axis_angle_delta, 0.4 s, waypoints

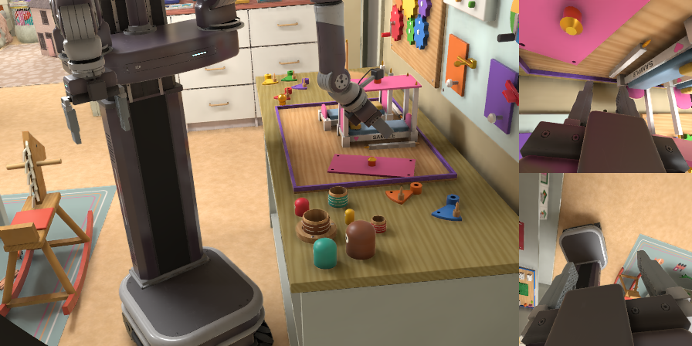R 323 -258 253, 0 0 -100, 0 -100 0, 94. L 429 454 93, 11 67 -73, -94 31 14, 38. Base. Camera 1413 -531 667, -77 46 -45, 54 84 -7

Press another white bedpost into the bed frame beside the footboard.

right position: 0.0 0.1 0.0
left position: -1.0 8.9 -1.5; rotation: 0.51 -0.51 0.69 19.1; gripper: 3.9
base: 0.0 0.0 0.0
